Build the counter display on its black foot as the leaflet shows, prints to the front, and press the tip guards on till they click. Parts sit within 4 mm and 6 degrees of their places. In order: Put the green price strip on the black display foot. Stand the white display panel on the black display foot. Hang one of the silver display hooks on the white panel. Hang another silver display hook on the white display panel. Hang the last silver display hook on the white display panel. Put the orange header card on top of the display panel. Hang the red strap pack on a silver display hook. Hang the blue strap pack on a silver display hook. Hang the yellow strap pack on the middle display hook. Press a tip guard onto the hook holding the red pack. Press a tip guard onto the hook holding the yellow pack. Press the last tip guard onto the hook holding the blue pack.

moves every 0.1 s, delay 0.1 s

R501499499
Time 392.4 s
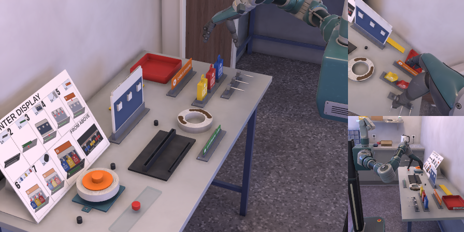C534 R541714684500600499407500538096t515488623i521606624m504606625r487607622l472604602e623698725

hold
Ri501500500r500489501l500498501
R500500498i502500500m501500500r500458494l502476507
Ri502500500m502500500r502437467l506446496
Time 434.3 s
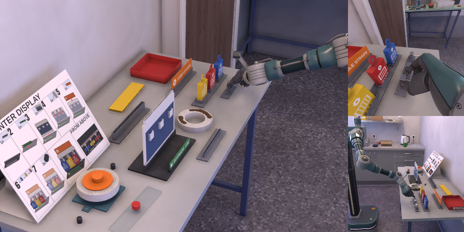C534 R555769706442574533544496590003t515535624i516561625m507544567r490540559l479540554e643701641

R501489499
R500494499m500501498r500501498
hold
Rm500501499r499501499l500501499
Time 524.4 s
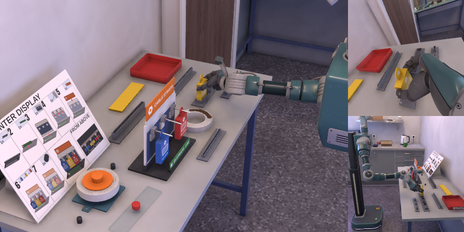C534 R528765696426557536543499590053t515512624i524580625m507580625r490540561l479540555e632737633

R501484499t502515498r500501497l500501498e501494507
R500485499e501494507
R500489499e500496504
Rr500501498l500501498
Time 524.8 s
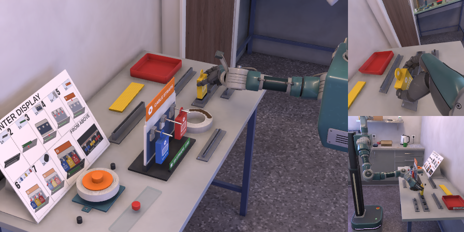C534 R528760696426557536543499590053t515512624i524579625m507580625r490541558l478541553e633735635

hold
hold
R503495493r500501499
R506491485
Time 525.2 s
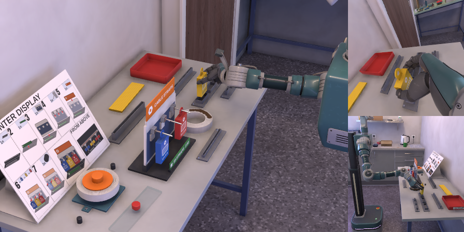C534 R528758697426557536543499590053t516512624i524579625m507580625r490541556l478542551e633735636

R508488473
R507487462
R504490454501501501500e506508490
R501493449e502510487
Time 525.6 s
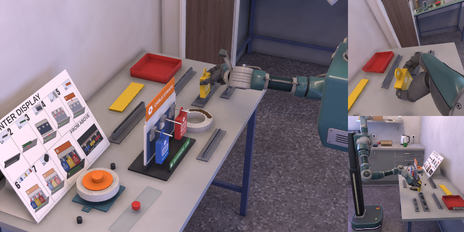C534 R531754686426557536543499590053t516512624i524579625m507580625r490542556l478542551e637736634

R499497446e498514484
R498497445e495516482
R498498445500500501500e493516480
R497498445e491515478
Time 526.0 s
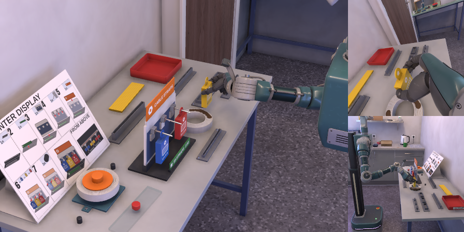C534 R531752665426556537544498590053t516512624i524579625m507580625r490542556l478542551e636741627

R497498445e489515477
R497498446e487515476
R498498446e487515475
R498498446500501501500e486514473
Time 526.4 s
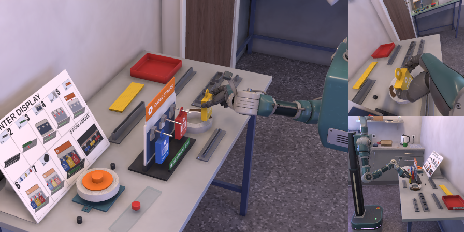C534 R530751642425555537544499590053t516512624i524579625m507580625r490542556l478542551e631748617

R498498446e487516463
R497498446e490518450
R495499447e490514452
R492500451501500501500e486508463
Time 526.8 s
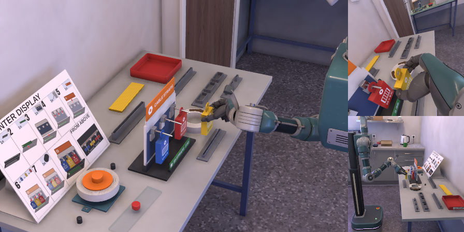C534 R529750619425555538545499589053t516512624i524579625m507580625r490542556l478542551e626755601

R482505461e479504474
R472508472e472501480
R465509484500500501500
R466509492500500501500
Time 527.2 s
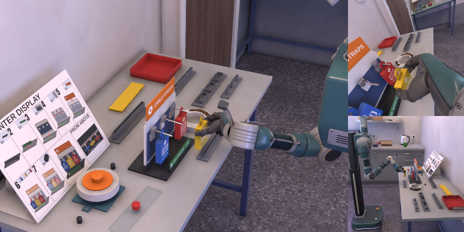C534 R521752602425554539545499589053t516512624i524579625m507580625r490542556l478542551e617757588

R475506497
R486502499
R495499500
R499499500
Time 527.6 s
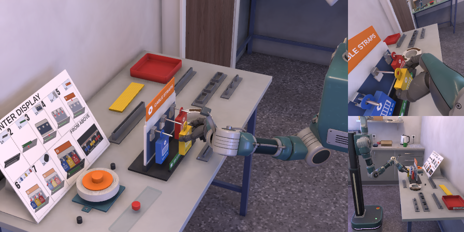C534 R510754601425553539545499589053t516512624i524579625m507580625r490542556l478542551e608756584

hold
hold
R500500499
R499500500
R497499501501500500500
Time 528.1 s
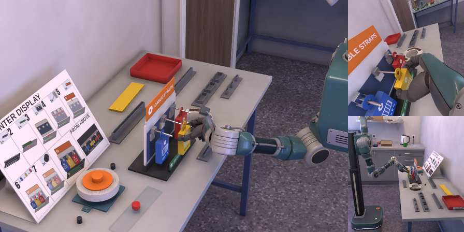C534 R509754601425553539545499589053t516512624i524579625m507580625r490542556l478542551e608756585

R496499501
R494499502
R493499502
R493499502
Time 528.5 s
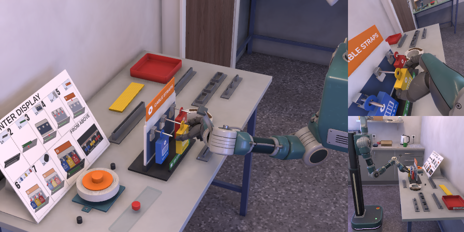C534 R507754602425553539545498589053t516512624i524579625m507580625r490542556l478542551e606756585

R494499502
R497500501
R499501499
hold
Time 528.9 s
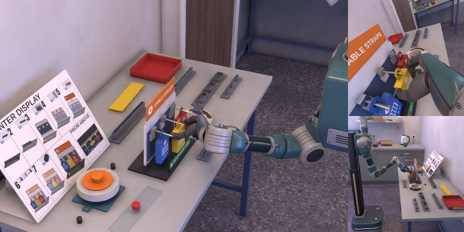C534 R505754603425553539545498589053t516512624i524579625m507580625r490542556l478542551e604755585

hold
hold
Rt501508500i500496500m500496500
Rt500499500i500499500m500499500
Ri500501500m500501500
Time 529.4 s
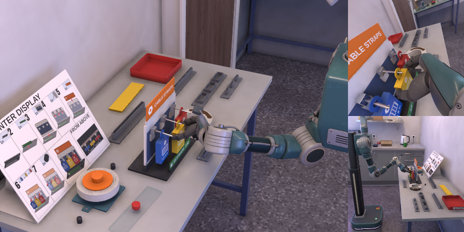C534 R505755603425553539545498589054t516511624i524580626m507580625r490542556l478542551e604755585

Rt500499500i500502500m500502500
Rt500499500i500503500m500503500
Rt500498500i500503500m500503500
Rt500496500i500505500m500505500r500500503l501498502
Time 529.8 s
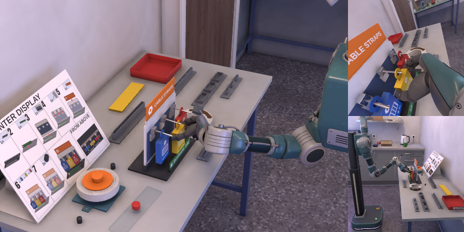C534 R505755603425553539545498589059t515509624i524582626m507582625r490542556l478542551e604755585

Rt500498500r500499503l501497503
Rr500498507l500498505
hold
Rr500500504l500500503
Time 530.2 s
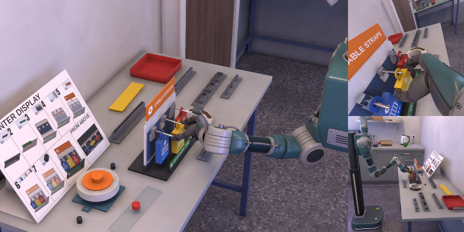C534 R505755603425553539545498589065t515506624i524586626m507587625r490541560l479539554e604755585

Rr500500502
Rr500500502l501500502
Rr500500502
Rl500500502
R501500499
R503500498l500500501e500500503
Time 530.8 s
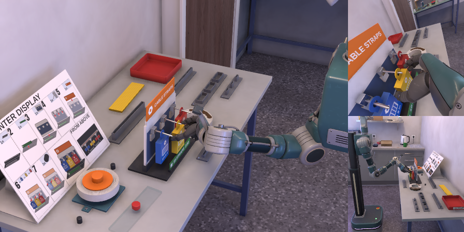C534 R505755603425553539545498589065t515506624i524587626m507587625r490540566l479539559e604755585

R506500496
R509499495500501500500
R511499493499501499500
R511499493498502498500
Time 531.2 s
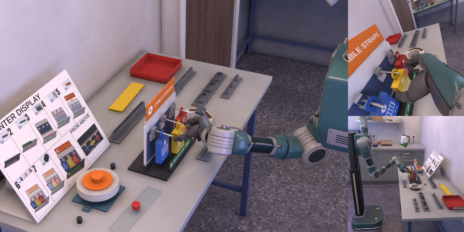C534 R507755602425553539546499589065t515506624i524587626m507587625r490540566l479539560e605756585

R509499494498502498500
R506499495498503498500
hold
R501500498
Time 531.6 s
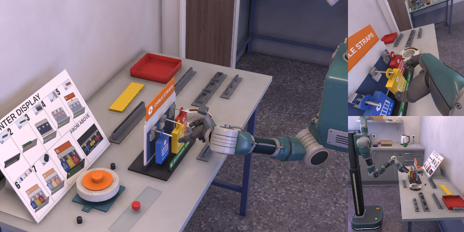C534 R511754600428557540549500587065t515506624i524587626m507587625r490540566l479539560e607756583

hold
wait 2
Rt500506500i500495500m500494500
Rt500512500i500489500m500489500
Rt500512500i500488500m500488500
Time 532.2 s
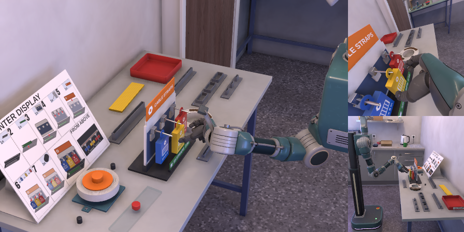C534 R511755600428557540549500587059t515510624i524584626m507583625r490540566l479539560e606756582

Rt500511500i500488500m500489500
Rt500504500i500494500m500495500
Rt499502500i500496500m500496500
Rt499503500
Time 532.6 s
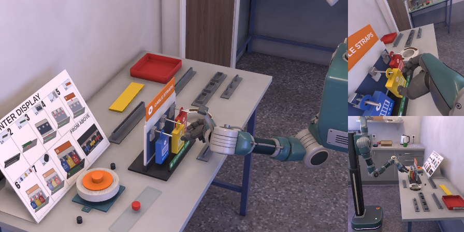C534 R511755600428557540549500587035t515521624i524570626m507571625r490540566l479539560e606756582

Rt500503499i499497499m500497499
Rt500501500i499500500m499500500
Rt500501500i500501500
Rm500501500
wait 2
R499499499
R497499500
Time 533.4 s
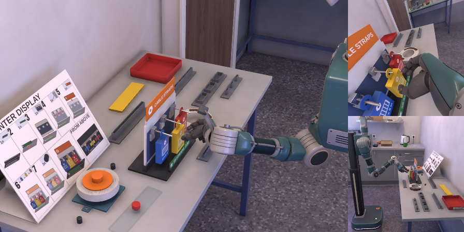C534 R511755600428557540549500587031t515524624i524570625m506570625r490540566l479539560e606756582

R494498502
R492498503
R492499503
R492499503
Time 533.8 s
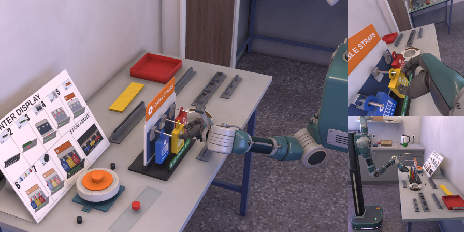C534 R508754601428557540549500587031t515524624i524570625m506570625r490540566l479539560e604755582

R492499503
R492498503
R493498502e493497504
R494499502e493497504
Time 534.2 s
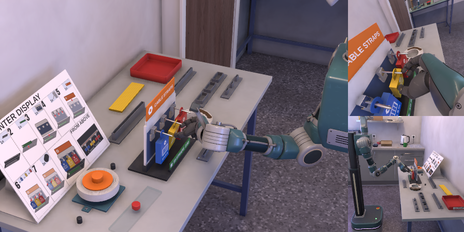C534 R505754603428557540549500587031t515524624i524570625m506570625r490540566l479539560e601755583

R496500502
R497499501
R500499499
R503500497
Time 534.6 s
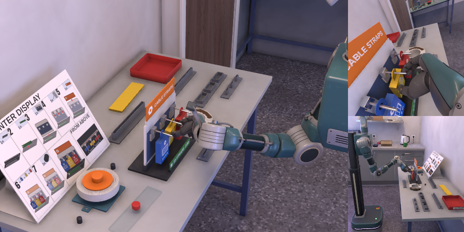C534 R502754604428557540549500587031t515524624i524570625m506570625r490540566l479539560e599754584

R506500496
R507500496
R507500496
R505500496
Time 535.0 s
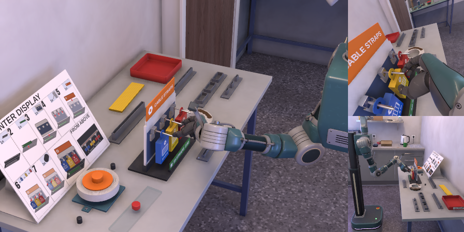C534 R504754603428557540549500587031t515524624i524570625m506570625r490540566l479539560e601754583

R503500497
hold
hold
hold
R505500498i500499500m500499500
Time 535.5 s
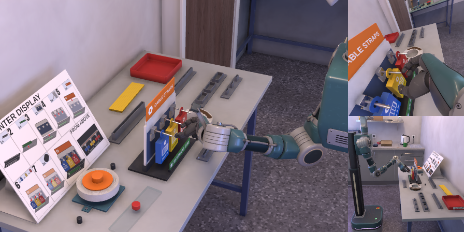C534 R506754602428557540549500587031t515524624i524570625m506570625r490540566l479539560e602755583

R510500496500499500500
R517498497501496498500
R522497500502493495500
R524495505503489492500e525503523
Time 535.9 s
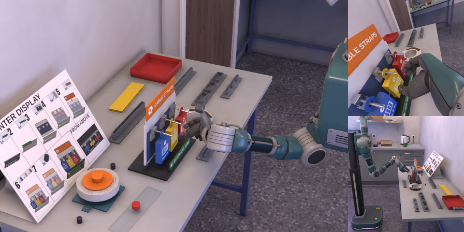C534 R509754601428557539547499588030t515524624i524569625m506569625r490540566l479539560e606756584

R524494509505486491500e526500530
R523493512506485490500e527498532
R523493512505485489500e527496532
R522492512505485489500e526493533
